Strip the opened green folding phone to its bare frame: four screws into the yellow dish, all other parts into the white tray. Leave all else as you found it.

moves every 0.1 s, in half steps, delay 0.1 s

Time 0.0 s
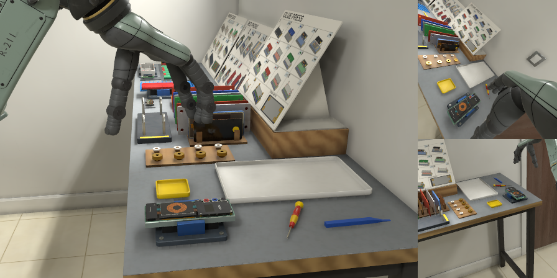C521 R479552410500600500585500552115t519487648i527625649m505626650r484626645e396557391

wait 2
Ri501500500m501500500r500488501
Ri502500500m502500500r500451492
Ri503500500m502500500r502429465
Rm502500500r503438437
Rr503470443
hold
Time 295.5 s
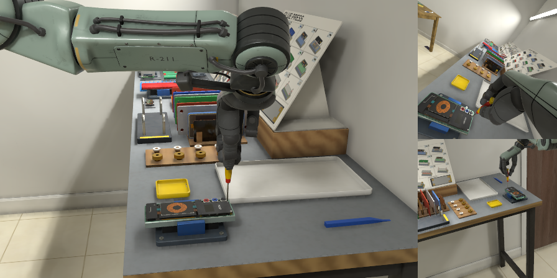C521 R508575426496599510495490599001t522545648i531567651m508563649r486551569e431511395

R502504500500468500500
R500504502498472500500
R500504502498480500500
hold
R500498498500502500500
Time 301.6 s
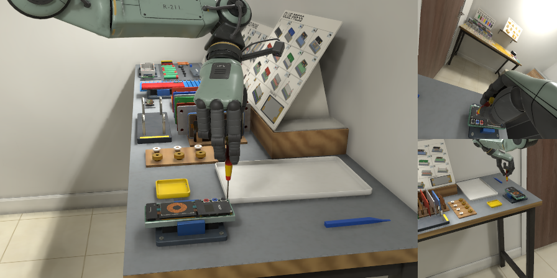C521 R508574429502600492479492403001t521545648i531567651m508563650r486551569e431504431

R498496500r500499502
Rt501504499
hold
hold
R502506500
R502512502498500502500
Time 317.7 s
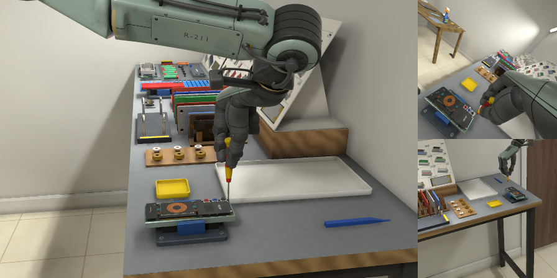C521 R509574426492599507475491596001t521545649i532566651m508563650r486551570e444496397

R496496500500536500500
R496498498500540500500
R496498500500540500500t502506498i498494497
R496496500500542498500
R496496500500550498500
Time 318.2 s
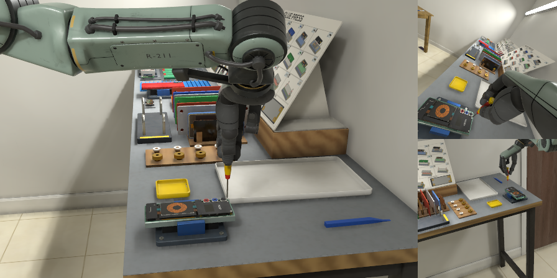C521 R508573426495599509510492599001t521545649i531566650m508563650r486551570e429513396

R496496500500558500500
R496496500500562500500
R496498502500564498500
R496498504500564498500
R496500504500564500500
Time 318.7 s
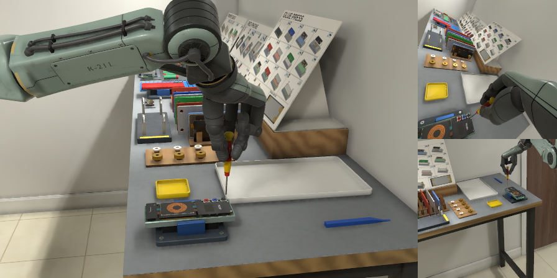C521 R507572426501599510563492577001t522545648i531567650m508563650r486551570e409527397

R496500504500564500500
R496502504500562498500
R496502504498558498500
R498500504498556500500
R500500504498556500500
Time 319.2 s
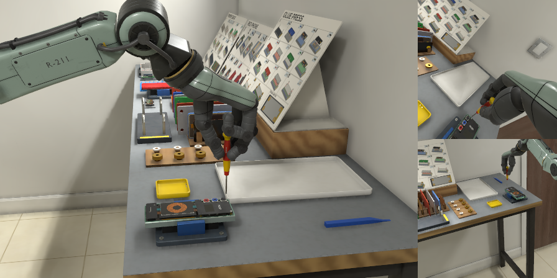C521 R506572426506599509595491530001t522545648i531567650m508563650r486551570e392534402

R500502504498556498500
R500502506498556500500
R500500506498556500500
R500500504498556500500
R500502504498558500500
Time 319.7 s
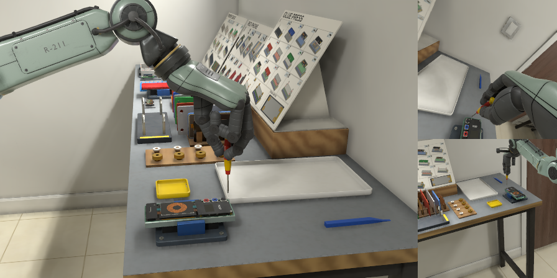C521 R506572427510599505597491476001t522545648i531567650m508563650r486551570e388535406

R502502506498562502500
R504502506498564502500
R504500506498566502500
R502500506498572502500
R504500506498578502500
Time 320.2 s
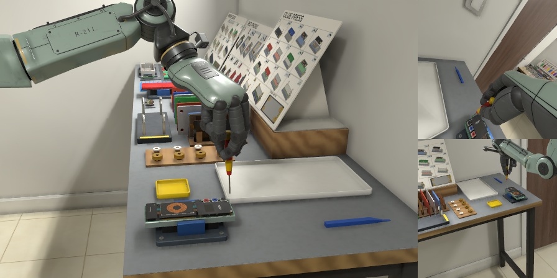C521 R507572428511599499565492425001t522545648i531567650m508563650r486551570e397531415

R506500504498576502500
R504500504498568504500
R504498502500562504500
R504498502500558502500
R502498500500552502500
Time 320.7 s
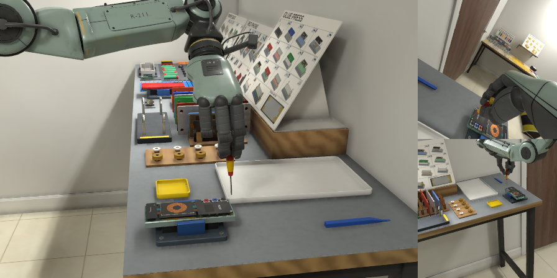C521 R508572429508599492505492400001t522545648i531567650m508563650r486551570e417518426

R502500500500542502500
R502502500500526502500
R500500500500512502500
Rt501504499i498494499
Ri499495499r500500501
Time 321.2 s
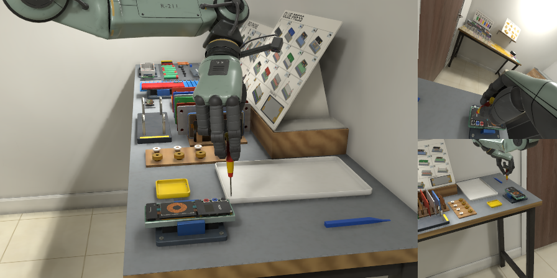C521 R508573429504599490478491403001t522545648i531567650m508563650r486551570e430506431

hold
Rt500504499r500499502
hold
R500502500498498502500
R500506500496498502500
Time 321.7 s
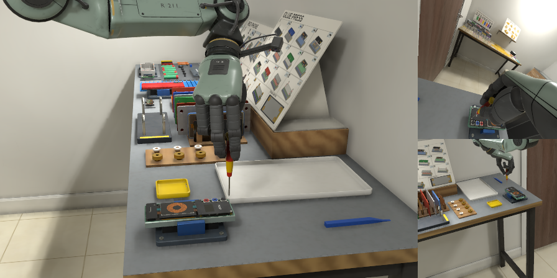C521 R508573429504599490478491403001t521544649i532566651m508563650r487550572e430505431

R500508502496500502500
R500510502
R500510500
R500510500
R500506500
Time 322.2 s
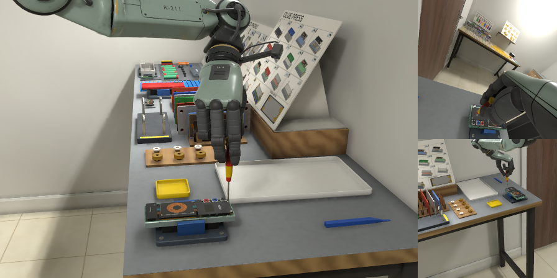C521 R508575429503599488479489403001t521544649i532566651m508563650r487550572e432503432

hold
Rt501505499i498495498
Ri498494498r500500499
Rt502506498r500501499
Rr500501498
